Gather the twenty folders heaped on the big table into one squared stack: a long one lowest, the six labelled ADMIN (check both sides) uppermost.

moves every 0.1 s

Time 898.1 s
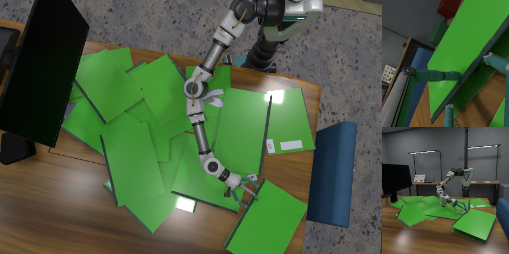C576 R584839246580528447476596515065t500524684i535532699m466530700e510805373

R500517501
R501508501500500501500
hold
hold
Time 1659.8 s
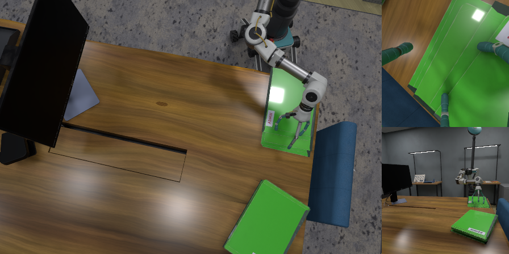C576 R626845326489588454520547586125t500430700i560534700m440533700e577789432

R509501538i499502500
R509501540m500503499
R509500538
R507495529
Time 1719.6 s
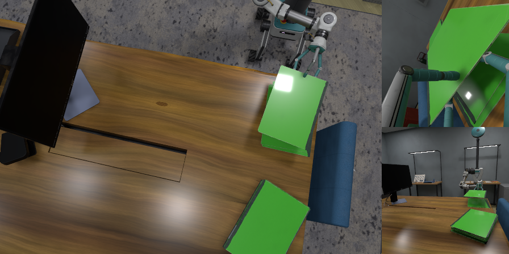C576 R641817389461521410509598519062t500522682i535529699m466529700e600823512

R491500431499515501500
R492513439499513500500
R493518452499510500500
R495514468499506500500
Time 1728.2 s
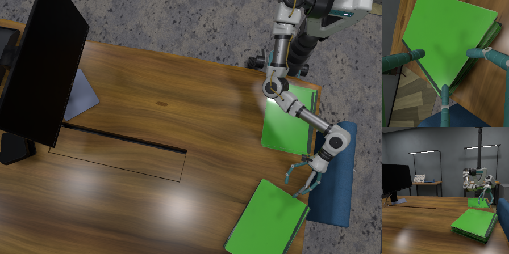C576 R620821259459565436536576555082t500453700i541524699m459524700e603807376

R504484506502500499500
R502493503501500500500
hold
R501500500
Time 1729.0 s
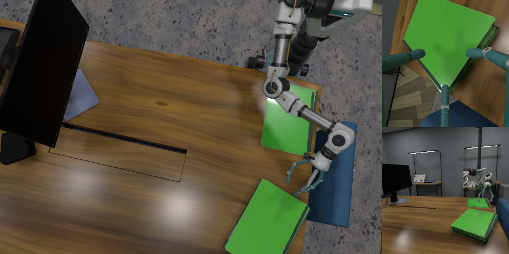C576 R618818260460567438536574556082t500453700i541524699m459524700e602806375

R456510500501497500500
R444512499501497499500
R436514500501496499500
R432514499501496499500
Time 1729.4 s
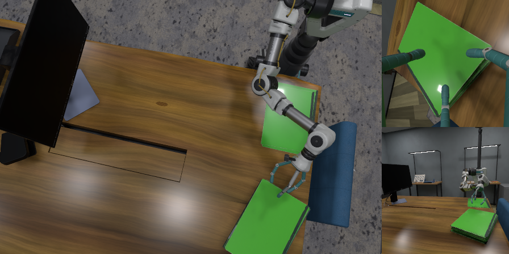C576 R600822260463568437535573559082t500453700i541524699m459524700e590809379

R432514499501496499500
R432513499501496499500
R433514500502496500500
R434514500502496500500
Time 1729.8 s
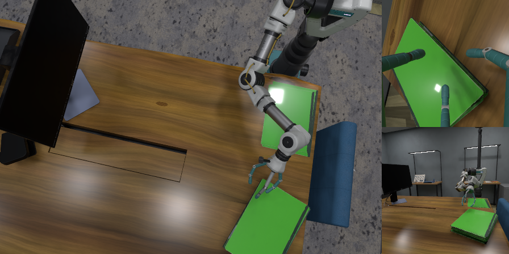C576 R577827259466570437533571562082t500453700i541524699m459524700e575809385

R446517500501496500500
R460521499
R479524499
R493523498
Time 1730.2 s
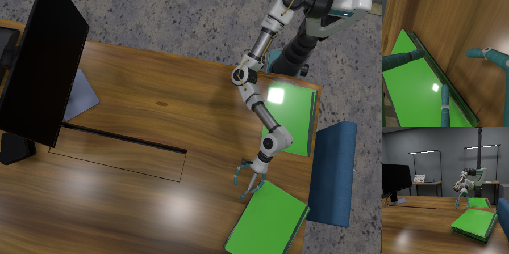C576 R564834258469571436531571563082t500453700i541524699m459524700e568810389

R504517497500500500500
R510509495
R510503495
R508500496
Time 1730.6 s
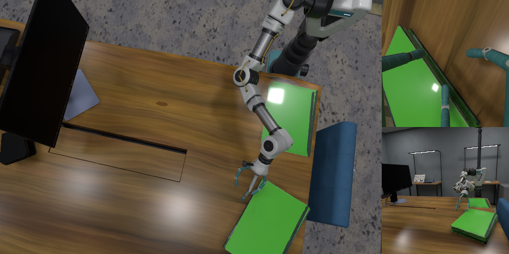C576 R566837257469571437531571563081t500453700i541524699m460523700e569811389

R507500497
R507500497
hold
Rm499501500
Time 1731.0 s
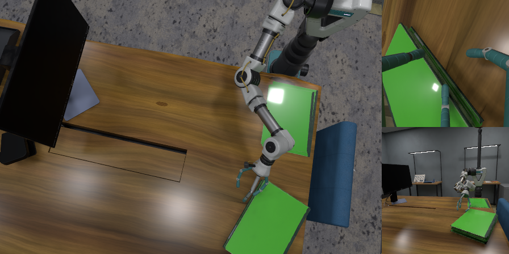C576 R567837256469571437531571563081t500453700i541524699m460523700e571810388

hold
hold
R497494504t500494500i504502500m493504500
R494488506t500489500i509505500m487508500
R493481507t500484499i513508500m484509499
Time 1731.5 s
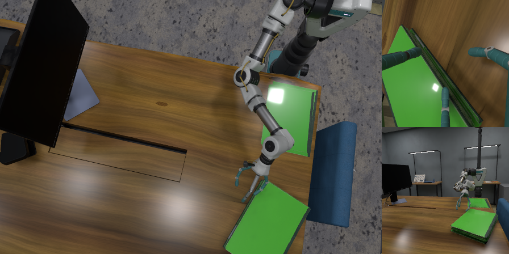C576 R566835257469571437531571563098t500445700i547527700m451529700e570810388

R496477505500499500500t500483500i515509500m486508500
R497474504
R493472504501500500500i506503500
R477477510503502498500
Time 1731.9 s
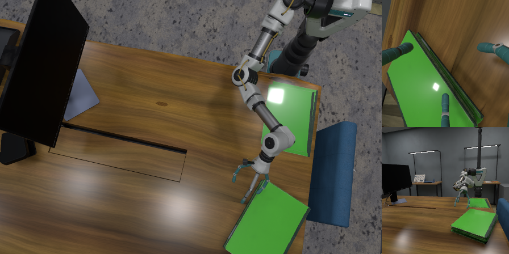C576 R564826258469571437531570564126t500431700i560535700m440535700e567807388

R458485516506504497500e485486501
R442491522508506495500
R433493525510507495500
R430494527510507494500
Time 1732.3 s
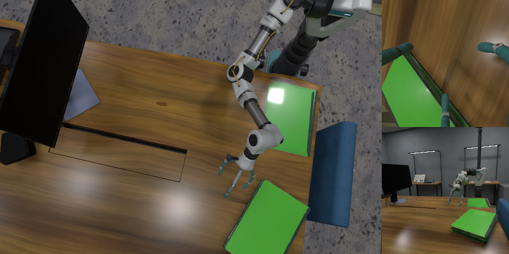C576 R544823265469578446539562568126t500431700i560535700m440535700e561802389

R429494527510507494500
R431494527510507494500
R435494525510507494500
R447495521508506495500
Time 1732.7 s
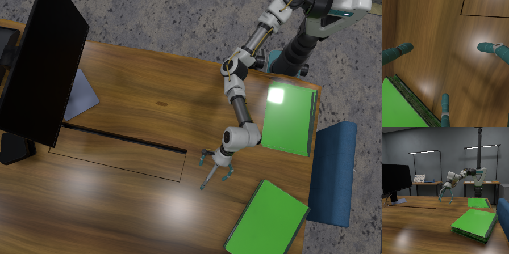C576 R521822274471586458549551571126t500431700i560535700m440535700e553794390

R460496516506504496500
R478498510
R490498505
hold
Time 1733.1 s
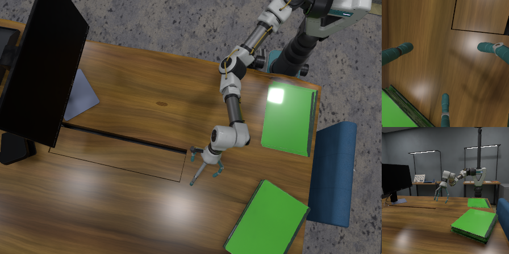C576 R513821278473588462552547572126t500431700i560535700m440535700e551789390

hold
hold
hold
B494501505
B484503513
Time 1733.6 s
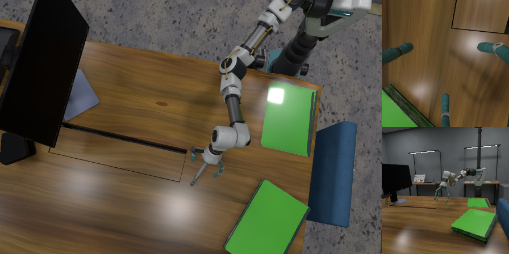C576 R515822277473589462551546572126t500431700i560535700m440535700e551789390

B473506522
B463509529
B454510537
B442508546
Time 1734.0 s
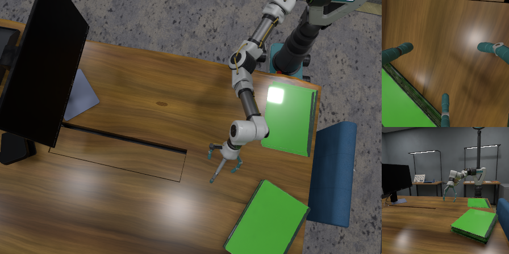C576 R539821281477588459544547576126t500431700i560535700m440535700e565789394

B437509551
R496497506499501500500 B437513552
B438512550
B438511550
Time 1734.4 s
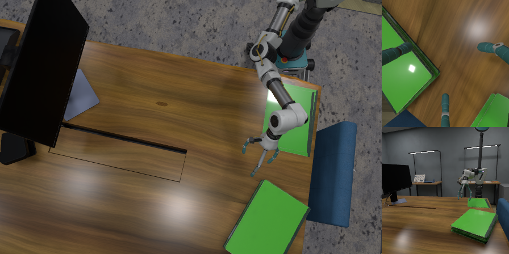C576 R581821291483588456532547582126t500431700i560535700m440535700e585789407

B441511548
B445511545
B451510540
B459509534
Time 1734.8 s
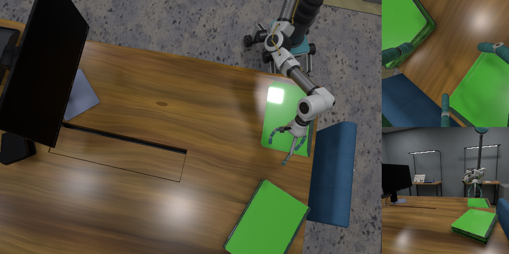C576 R613821304489588454521547586126t500431700i560535700m440535700e602789421

B468507526
B478505518
B489503509
hold
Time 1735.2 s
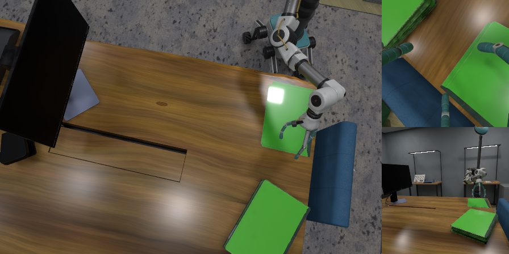C576 R624821309491588454517547587126t500431700i560535700m440535700e609789427

hold
hold
hold
hold
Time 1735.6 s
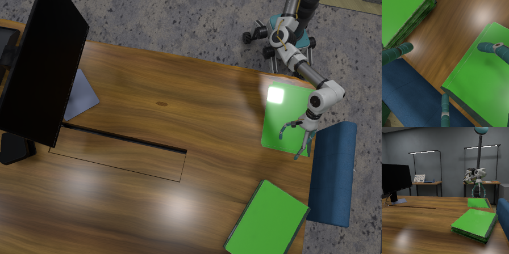C576 R623821309491588454517547587126t500431700i560535700m440535700e609790427

hold
R501513496
R500526489
R499542482
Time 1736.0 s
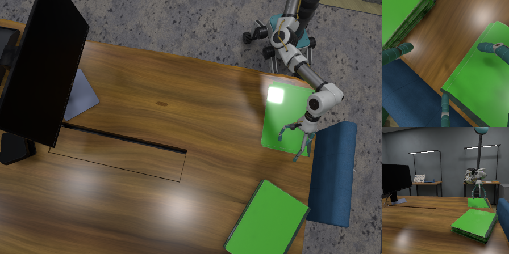C576 R623827306491588454517547587126t500431700i560535700m440535700e611790427

R499550479
R499548482
R499541488
R500532494
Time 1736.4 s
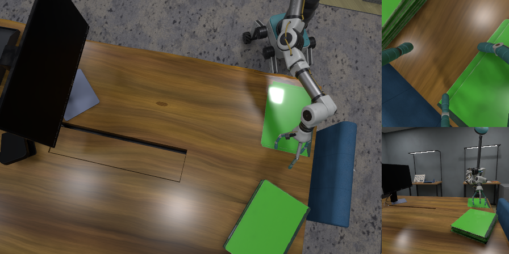C576 R623842300491588454517547587126t500431700i560535700m440535700e618790425

R500524499
R500515501
R501507503
R502502507
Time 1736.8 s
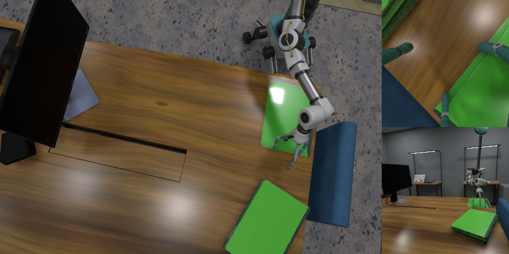C576 R623847300491588454517547587126t500431700i560535700m440534700e619791425

R503501514
R504501521
R505501528
R507501534500499500500i500502500
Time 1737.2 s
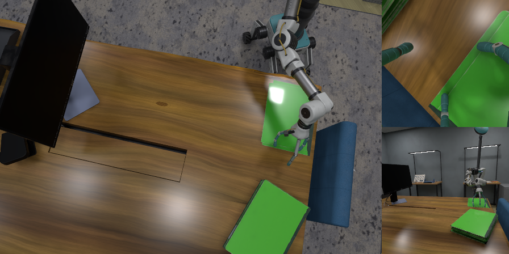C576 R624847306491588453517547587125t500431700i560533700m440533700e613797429

R508501540
R508500543i500503499m500503499
R508500544
R509501544
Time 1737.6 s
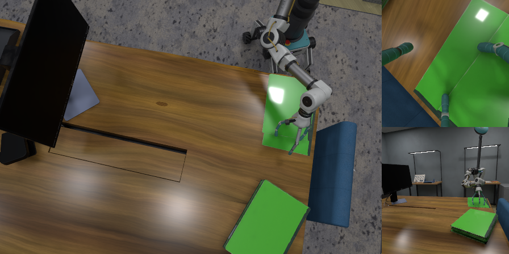C576 R626847320492588453516548586126t500431700i560535699m440535699e603806437

R508501544i500502500
R509501543
R508500540
R506496530
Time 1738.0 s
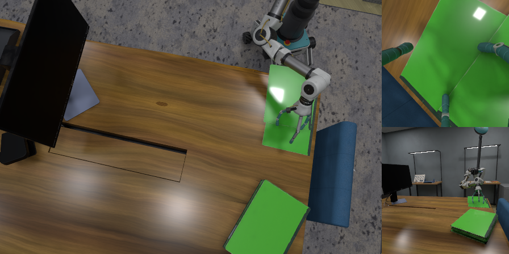C576 R629847333492588453516548587126t500431700i560535699m440535699e595812444

R505490521i500502501m500501501e495504506
R508480519498500501500m500500501
R514474525495500501500i500499500m500499500
R525479540489500502500
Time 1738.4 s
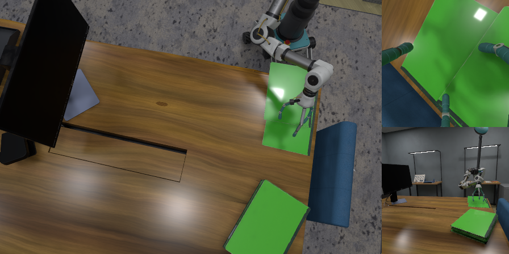C576 R632840341491586450515551585126t500431700i560536700m440535699e593813447

R536491555484501503500m500499500
R544501565480500504500
R548504568479500504500e496534539
R549505569478500504500e503533538
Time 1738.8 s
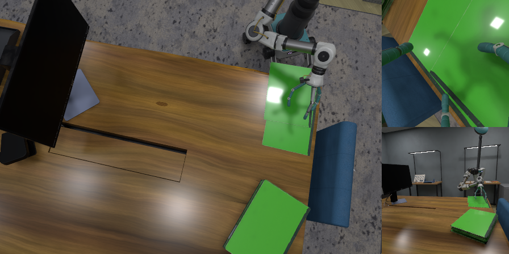C576 R646839360487572432513569571126t500431700i560535699m440535700e589823459

R549505569479500504500e509532535
R547505567479500504500e512529533
R543505563480500503500e515527529
R536504553483500503500
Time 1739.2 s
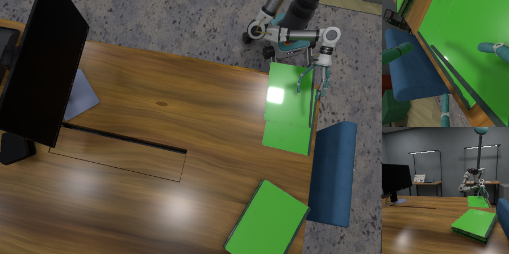C576 R661839381485554417510584553126t500431700i560535699m440535700e593833470

R528503540487500502500
R517501524492500501500
hold
hold
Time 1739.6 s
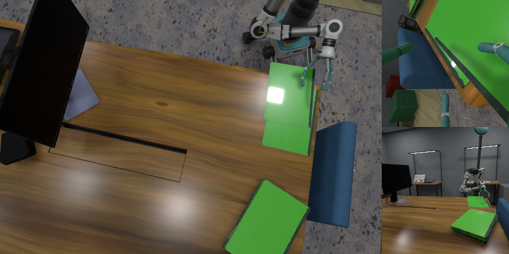C576 R666839389484546412509589545126t500431700i560535699m440535700e597838475

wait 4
R500501500
hold
R500501500
hold
hold
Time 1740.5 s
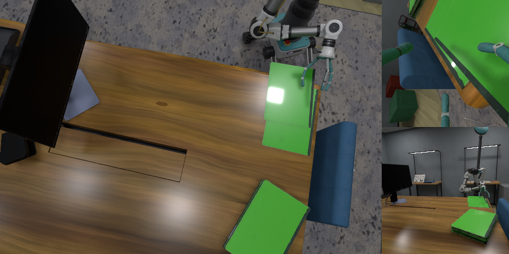C576 R666839389484546412509589545126t500431700i560535699m440535700e597838475

B497499500
B487498500
B473496499
B459494499
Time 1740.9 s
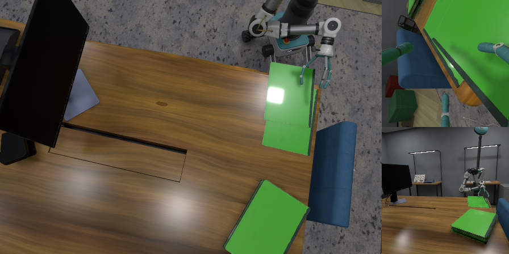C576 R664840394484546413509589545126t500431700i560535699m440535700e594838480

B449492499
B444491499
B442491499
B444492499
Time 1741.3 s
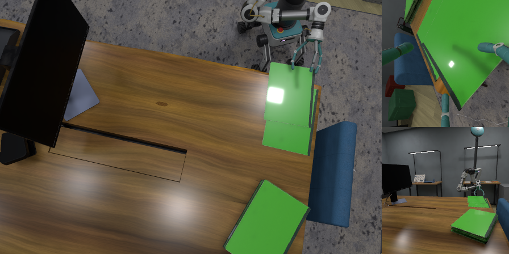C576 R654839416484546413509589545126t500431700i560535699m440535700e584838503

B450493499
B460494499
B473496499
B487498499
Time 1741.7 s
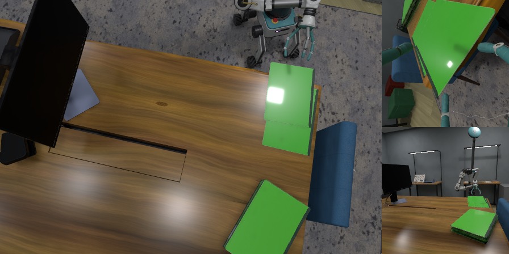C576 R646839433484545412509589545126t500431700i560535699m440535700e578838520

hold
hold
hold
hold
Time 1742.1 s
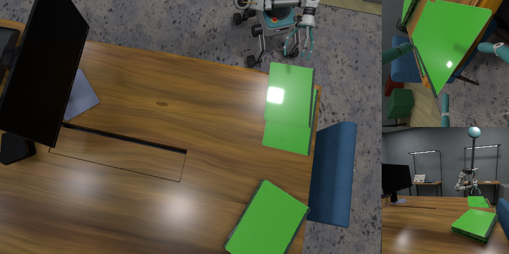C576 R646839434483546413509589545126t500431700i560535699m440535700e577838521

hold
hold
R499512500496500501500t500503500i496497500m503498500
R497524499492500502500t500508500i491495500m508495500
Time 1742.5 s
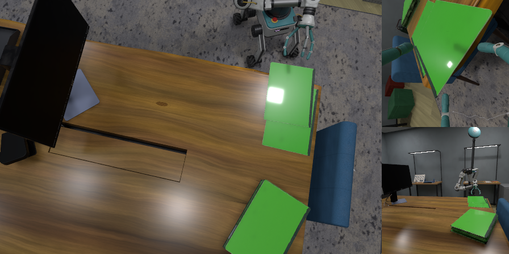C576 R646840434483545412509589544125t500431700i559534699m440535700e577838521

R496536499489499503500t500511500i489493500m510494500
R495538497487499503500t500511500i489494500m510494500
R495531492489499502500t500511500i489494500m510494500
R495521485493499501500t500511500i489494500m510494500
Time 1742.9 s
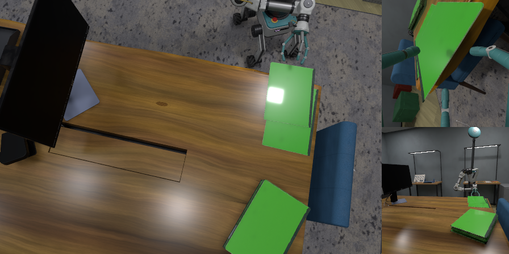C576 R644851432482532407506595532096t500445700i546527699m452527700e572838526

R496511481t500511500i490494500m510494500
R496505479t500512499i496497500m510494500
R496501478t500505499i496497500m504498500
R496499478t500505500i496498500m504498500
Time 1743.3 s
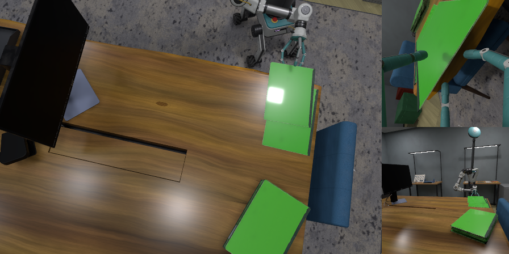C576 R642853425483530406506596529071t500459699i537521699m464521700e571836524

R497497481t500507499i489494498m510495498
R498495486t500502500i499499500m502499500
R499491492t500507499i492495499m509495499
R500490497t500498501i504502501m496502501
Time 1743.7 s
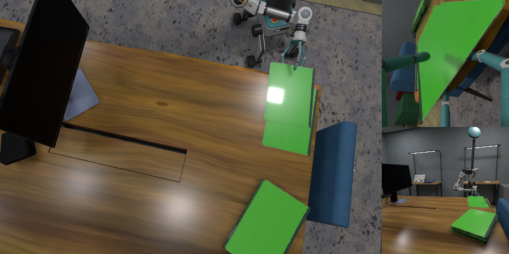C576 R641852419483530406505595529059t500463699i531518699m469518699e571835522

hold
R501496501t500496501i505503501
hold
hold
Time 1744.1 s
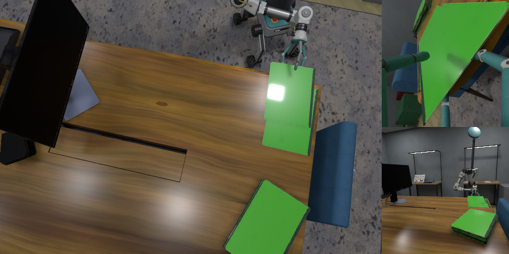C576 R642850419483530406505595529065t500462700i534520700m466520699e571835521

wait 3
R501500502
hold
hold
R501500501t500511501m500499500
Rt500520497
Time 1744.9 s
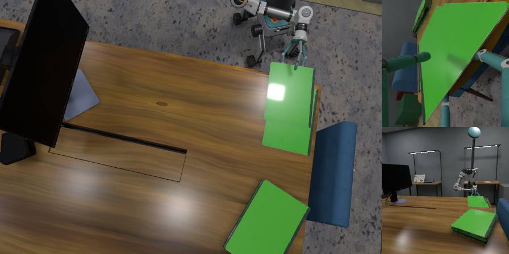C576 R642850419483530406505595529061t500468700i534520700m466520699e572835521

Rt500522495
Rt500521494
Rt500520493
Rt500517494
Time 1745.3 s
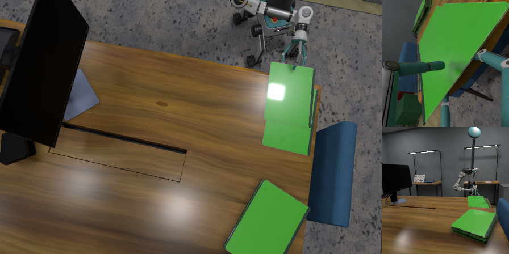C576 R642850419483530406505595529041t500496692i534520700m466520699e572835521

Rt500516495
Rt500513496
Rt500513496
Rt500513495
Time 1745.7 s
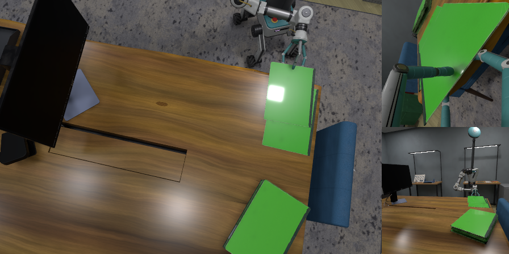C576 R642850419483530406505595529048t500512688i534521700m466521700e572835521

Rt500513495
Rt500514494
Rt500515492
Rt500516490
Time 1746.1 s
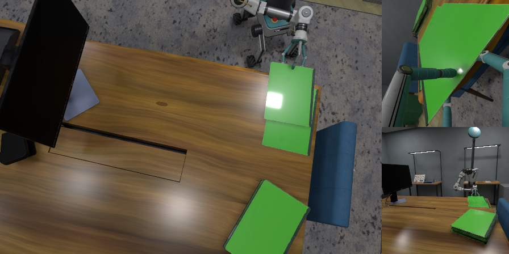C576 R642849419483530406505596529054t500517687i534525700m466525700e572835521

R500496501t500518488
R501488501499500500500t500518488i499494500
R500475500498500501500
R499463498496500501500
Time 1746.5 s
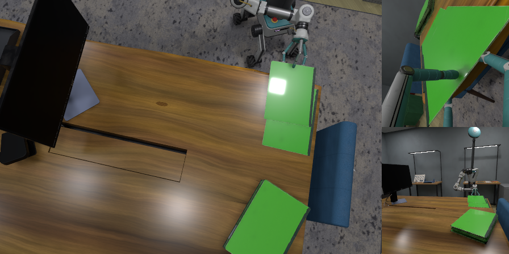C576 R642844419483528406505596528060t500521685i534528700m466528700e572835520

R494455488495502501500
R485455470495505501500
R477458454496508501500
R472461445496510501500e506482467
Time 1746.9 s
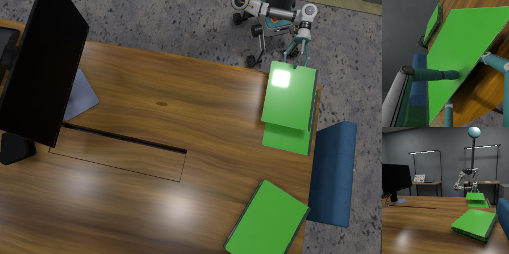C576 R636830408477524406505597523061t500521684i534529700m466529700e572832514

R470462442497510501500
R469462440497510501500
R469466439498510500500
R468472437498511500500
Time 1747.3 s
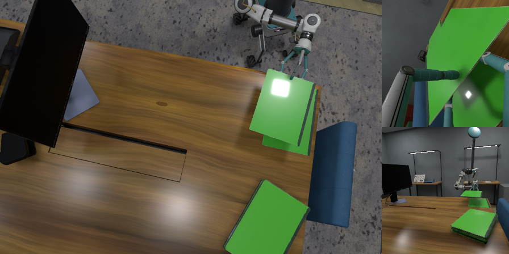C576 R625817387466521409507598520061t500521684i534529700m466529700e576825503

R467482435499511500500
R466494434499511501500
R466504434499510501500
R467513437499510500500
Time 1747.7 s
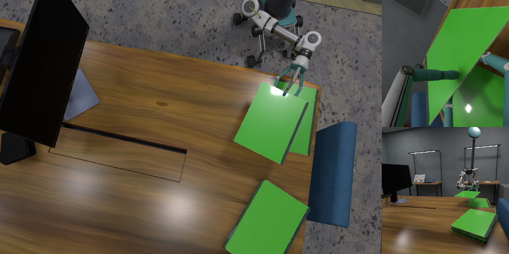C576 R612816365454520414509598518061t500521684i534529700m466529700e584819492

R471516445499509500500
R478515457499507500500
R486510472
R493505486500502500500
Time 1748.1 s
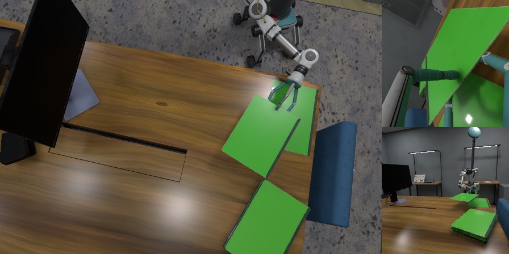C576 R604820351447520418511598517061t500521684i534529700m466529700e592815485

hold
hold
hold
R500500502499500501500
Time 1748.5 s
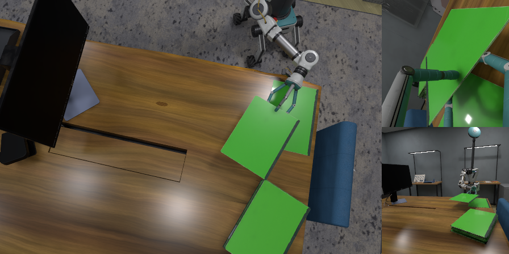C576 R604820350447521418511598518061t500521684i534529700m466529700e593814485

hold
hold
hold
B505499500
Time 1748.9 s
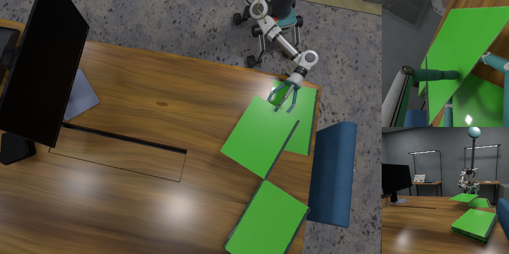C576 R604820350447520418511598517061t500521684i534529700m466529700e593815485

B513498500
B523496500
B532494500
B540493500
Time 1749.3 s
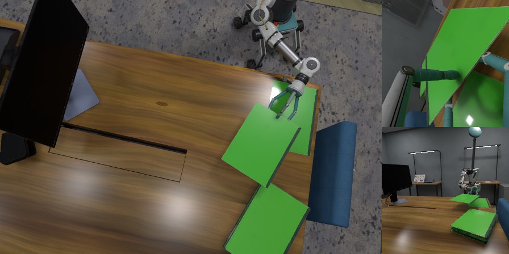C576 R605820338447520418511598517061t500521684i534529700m466529700e594815475

B548491500
B554490500
B559490501
B562489501
